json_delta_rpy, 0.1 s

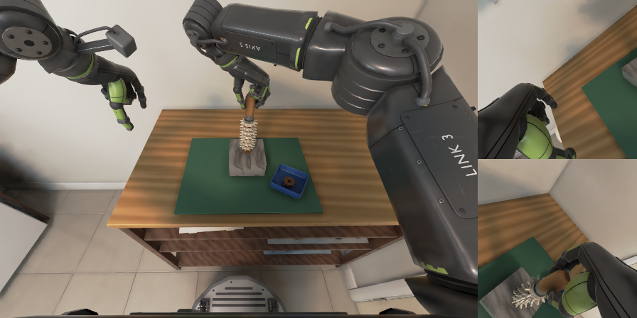R 554 -30 1073, 0 0 -100, 32 -95 0, 20, tips 15 30 123, 24 66 125, 6 65 124, -10 42 57, -22 42 51. L 455 241 1108, -1 1 -100, -100 0 1, 47, tips 15 -4 123, 15 -89 124, 6 -44 74, -10 -41 66, -22 -39 60. Base. Head 0 49. Camera 101 2 1349, 66 0 -75, 0 -100 0

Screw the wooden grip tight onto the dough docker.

{"right": {"grip": 0.07, "thumb": {"thumb_x": -2.0, "thumb_y": -13.5, "thumb_z": 5.0}, "index": {"index_x": 1.0, "index_y": 7.0, "index_z": 2.0}, "middle": {"middle_x": 0.4, "middle_y": 6.5, "middle_z": 2.5}}}
